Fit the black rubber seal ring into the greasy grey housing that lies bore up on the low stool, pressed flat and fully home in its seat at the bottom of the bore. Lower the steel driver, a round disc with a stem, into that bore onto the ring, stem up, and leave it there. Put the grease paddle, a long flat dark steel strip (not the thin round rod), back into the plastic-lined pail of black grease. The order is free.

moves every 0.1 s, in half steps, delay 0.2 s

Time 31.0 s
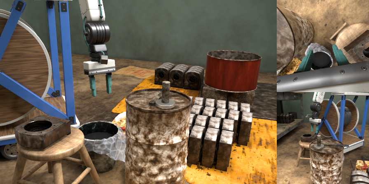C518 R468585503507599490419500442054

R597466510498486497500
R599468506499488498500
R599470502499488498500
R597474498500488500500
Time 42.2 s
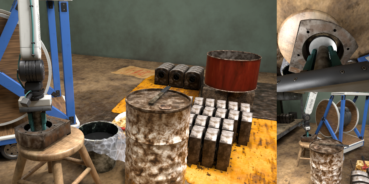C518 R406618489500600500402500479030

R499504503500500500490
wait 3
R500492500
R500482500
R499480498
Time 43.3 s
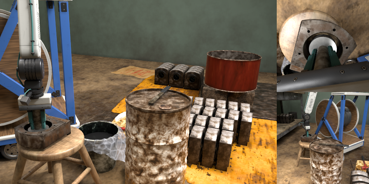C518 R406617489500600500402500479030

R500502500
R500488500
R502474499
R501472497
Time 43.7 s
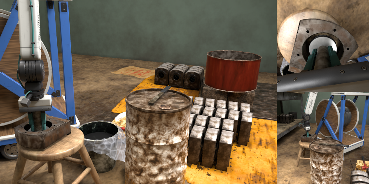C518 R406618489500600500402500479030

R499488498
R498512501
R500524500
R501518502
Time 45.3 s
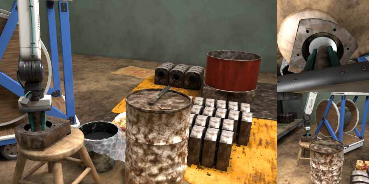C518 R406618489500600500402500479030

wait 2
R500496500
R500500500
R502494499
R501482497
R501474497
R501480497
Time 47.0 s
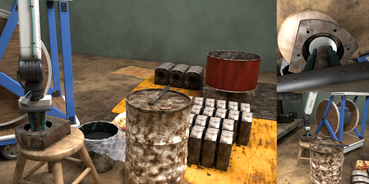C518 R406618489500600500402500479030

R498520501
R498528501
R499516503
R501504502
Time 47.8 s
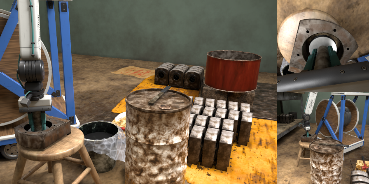C518 R406618489500600500402500479030

R498516501
R499524503
hold
R501504502
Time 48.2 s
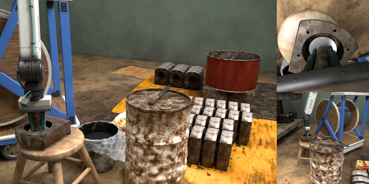C518 R406619489500600500402500479030

R500486500
R500474500
R501476497
R500494500
R501518502
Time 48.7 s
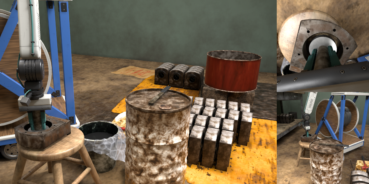C518 R406617489500600500402500479030

R499526503
R498514501
R500498500
hold
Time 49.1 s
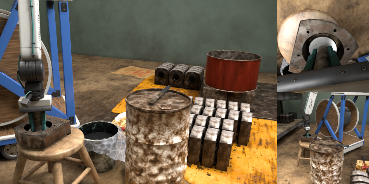C518 R406618489500600500402500479030

hold
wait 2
R499482498
R499472498
R501476497
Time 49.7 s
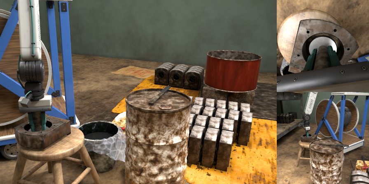C518 R406618489500600500402500479030

R500492500
R498512501
R499526503
R499520503
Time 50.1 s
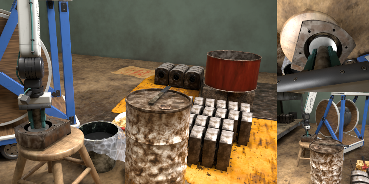C518 R406616489500600500402500479030

R500502500
R500486500
R502470499
R501470497
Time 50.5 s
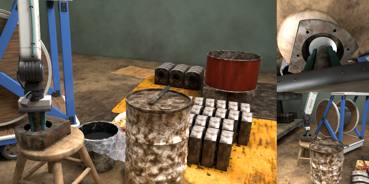C518 R406619489500600500402500479030

R500488500
R498512501
R500528500
R501520502
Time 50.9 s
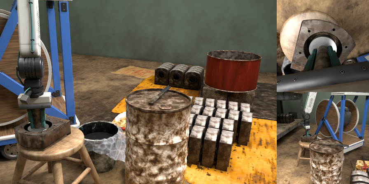C518 R406616489500600500402500479030

R501502502
R500488500
R500474500
R501474497
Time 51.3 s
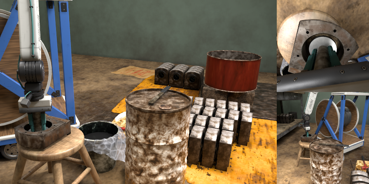C518 R406619489500600500402500479030

R501488497
R501510502
R499524503
R499518503
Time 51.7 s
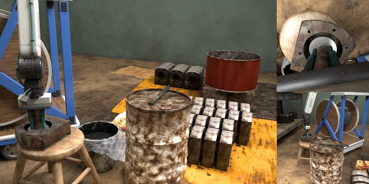C518 R406616489500600500402500479030

R500502500
R500486500
R499472498
R500472496
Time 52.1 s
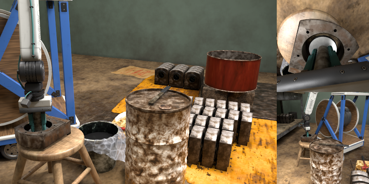C518 R406619489500600500402500479030

R501488497
R499512503
R499526503
R499518503
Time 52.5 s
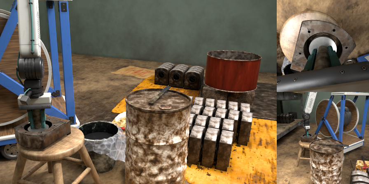C518 R406616489500600500402500479030

R500502500
R502486499
R501468497
R501468497
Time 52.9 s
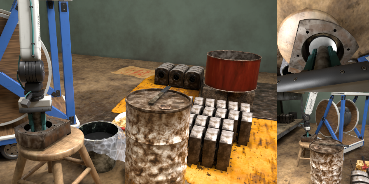C518 R406619489500600500402500479030

R499488498
R499514503
R499528503
R499522503
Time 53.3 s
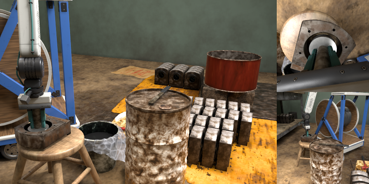C518 R406616489500600500402500479030

R500502500
R501488497
R501474497
R501472497
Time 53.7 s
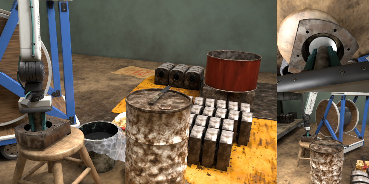C518 R406619489500600500402500479030

R500488500
R498512501
R498524501
R499516503
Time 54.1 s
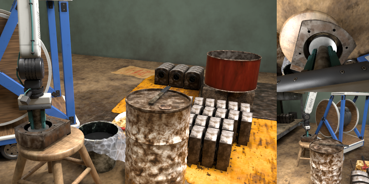C518 R406617489500600500402500479030

R500502500
R502486499
R502470499
R501470497
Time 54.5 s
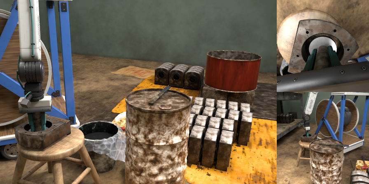C518 R406619489500600500402500479030

R500488500
R499514503
R498528501
R498520501
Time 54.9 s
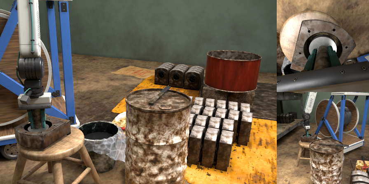C518 R406616489500600500402500479030

R502496499
R499498503
hold
hold
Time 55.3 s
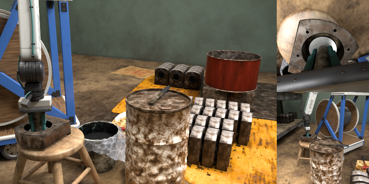C518 R406619489500600500402500479030

hold
R501482497
R501472497
R501476497
R500492500
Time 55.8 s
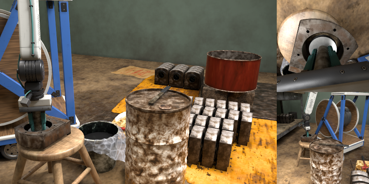C518 R406617489500600500402500479030

R500512500
R499526503
R499518503
R500502500
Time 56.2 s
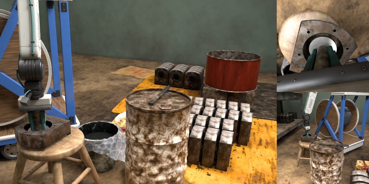C518 R406618489500600500402500479030

R500486500
R499470498
R501470497
R502486499
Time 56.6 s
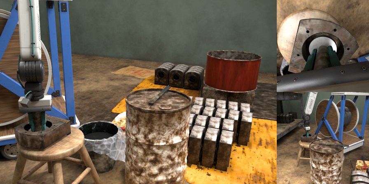C518 R406618489500600500402500479030

R501512502
R498528501
R499522503
R500504500
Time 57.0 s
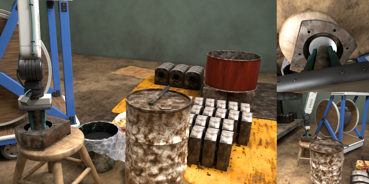C518 R406618489500600500402500479030

R500490500
R499476498
R501474497
R501486497
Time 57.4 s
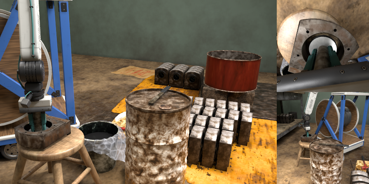C518 R406618489500600500402500479030

R501510502
R499524503
R499518503
R500504500
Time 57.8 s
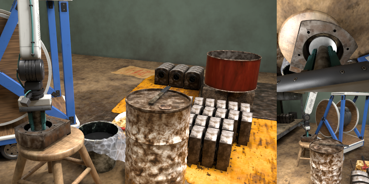C518 R406619489500600500402500479030

R499488498
R499472498
R501472497
R502488499
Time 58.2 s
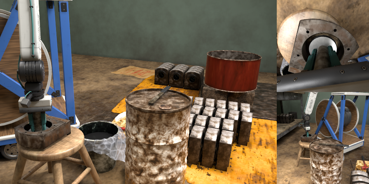C518 R406618489500600500402500479030

R499512503
R498526501
R498520501
R500496500
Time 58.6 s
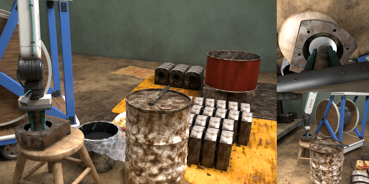C518 R406619489500600500402500479030

hold
R500494500
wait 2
R501478497
R501464497
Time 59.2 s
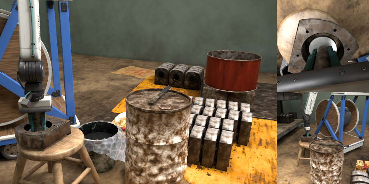C518 R406619489500600500402500479030

R501472497
R500492500
R500516500
R500532500
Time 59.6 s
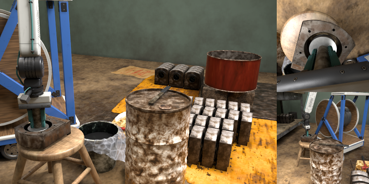C518 R406615489500600500402500479030

R499524503
R500494500
hold
hold
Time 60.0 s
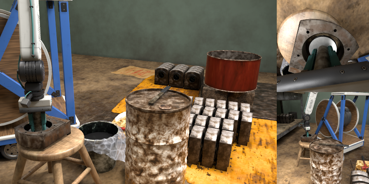C518 R406619489500600500402500479030

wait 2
R500492500
R500480500
R501468497
R501474497
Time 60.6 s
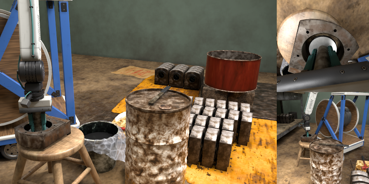C518 R406619489500600500402500479030

R500492500
R499516503
R499530503
R499522503
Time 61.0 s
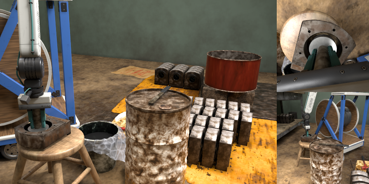C518 R406616489500600500402500479030

R500494500
hold
hold
hold
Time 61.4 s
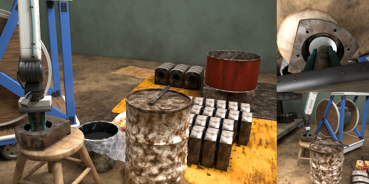C518 R406619489500600500402500479030

hold
R499482498
R501472497
R501476497
R500492500
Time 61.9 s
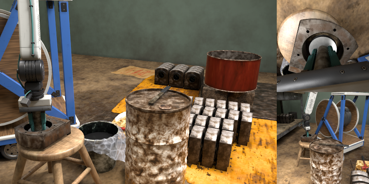C518 R406617489500600500402500479030

R498512501
R498526501
R499520503
R500504500
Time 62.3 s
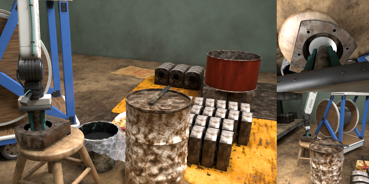C518 R406618489500600500402500479030

R500490500
R502478499
R501478497
hold
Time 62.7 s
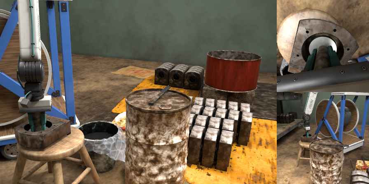C518 R406618489500600500402500479030

R498508501
R501522502
R499516503
R500504500
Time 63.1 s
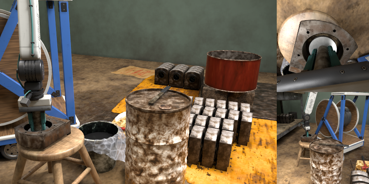C518 R406619489500600500402500479030

R500490500
R502476499
R501474497
R501486497
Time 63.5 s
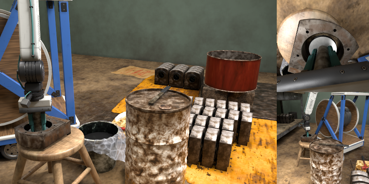C518 R406618489500600500402500479030

R499510503
R499524503
R499518503
R500504500
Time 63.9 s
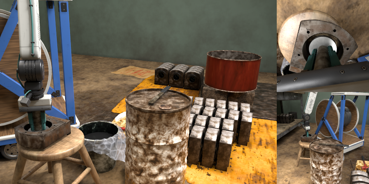C518 R406619489500600500402500479030

R501494497
R501482497
R501478497
R499488498
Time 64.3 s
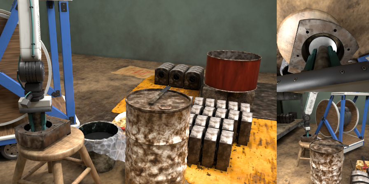C518 R406619489500600500402500479030

R498508501
R499520503
R501512502
R501506502
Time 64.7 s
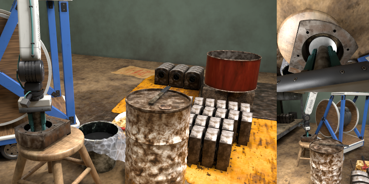C518 R406619489500600500402500479030

R501492502
R502478499
R501476497
R501488497
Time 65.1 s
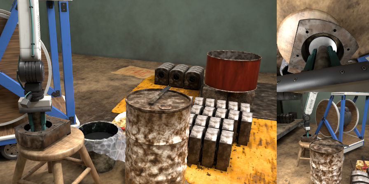C518 R406619489500600500402500479030

R499510503
R499522503
R499516503
R500506500
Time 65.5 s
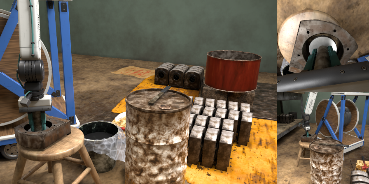C518 R406619489500600500402500479030

R502490499
R501476497
R501474497
R499488498
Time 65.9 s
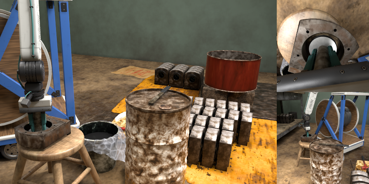C518 R406618489500600500402500479030

R498512501
R499526503
R499518503
R499496498
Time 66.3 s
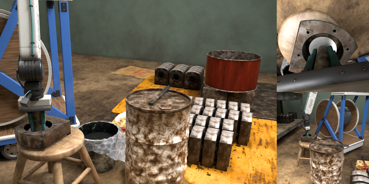C518 R406619489500600500402500479030

hold
hold
hold
hold
R502484499
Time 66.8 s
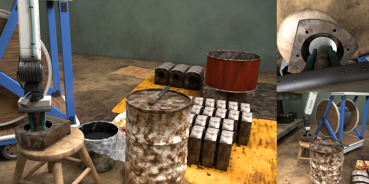C518 R406619489500600500402500479030

R503474498
R503478498
R500492500
R498512501
R498524501
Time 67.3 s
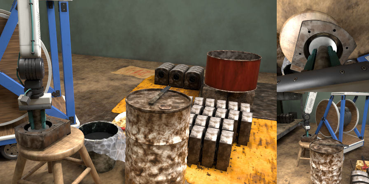C518 R406616489500600500402500479030

R499516503
R500508500
R500488500
R502472499
